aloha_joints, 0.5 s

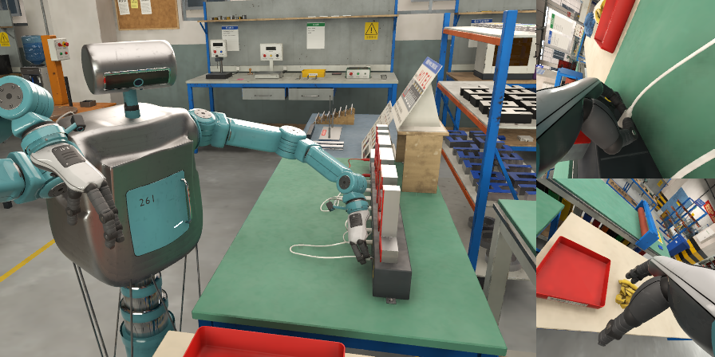R joints 145 79 -98 121 92 -91 41, 415 -355 371, 0 0 -100, 100 0 0, 96, tips 15 -12 123, 21 106 124, 4 106 125. L joints 74 54 -81 76 102 -39 -67, 604 316 30, 33 13 -94, -36 93 0, 1, tips 18 -36 106, 19 -58 107, 7 -45 62. Torso joints 288. Base. Camera 1009 -686 675, -56 76 -35, 81 58 -3
[1.291, 0.943, -1.409, 1.320, 1.780, -0.686, -1.171, 0.01, 0.018, -0.036, 0.106, 0.019, -0.058, 0.107, 0.007, -0.045, 0.062, 2.525, 1.382, -1.703, 2.103, 1.613, -1.582, 0.718, 1.00, 0.015, -0.012, 0.123, 0.021, 0.106, 0.124, 0.004, 0.106, 0.125, 0.288, 0.000, 0.000, 0.000]

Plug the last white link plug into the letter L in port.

[1.290, 0.919, -1.389, 1.255, 1.811, -0.709, -1.224, 0.01, 0.019, -0.053, 0.096, 0.022, -0.040, 0.095, 0.007, -0.045, 0.062, 2.523, 1.378, -1.705, 2.101, 1.612, -1.580, 0.719, 1.00, 0.015, -0.012, 0.123, 0.021, 0.106, 0.124, 0.004, 0.106, 0.125, 0.288, 0.000, 0.000, 0.000]
